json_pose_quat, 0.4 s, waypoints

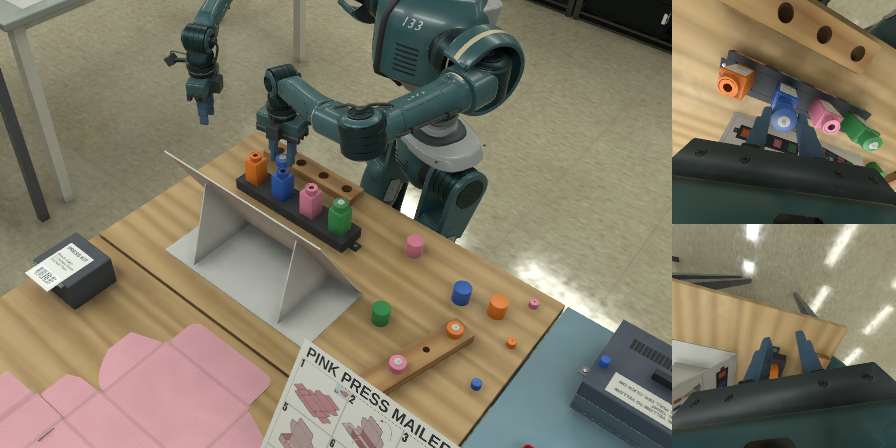R 478 -253 996, 0 2 -100, -64 -77 -1, 33. L 381 -25 993, 1 1 -100, -53 85 1, 34. Base. Camera 934 1147 2050, -37 -61 -70, -88 48 4
{"right": {"position": [0.478, -0.253, 0.996], "rotation": [0.007, -0.941, 0.339, 0.004], "gripper": 0.033}, "left": {"position": [0.381, -0.025, 0.993], "rotation": [0.007, -0.278, 0.961, 0.005], "gripper": 0.034}, "base": [0.000, 0.000, 0.000]}

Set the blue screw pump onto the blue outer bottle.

{"right": {"position": [0.478, -0.253, 0.997]}, "left": {"position": [0.383, -0.024, 0.982], "gripper": 0.001}}
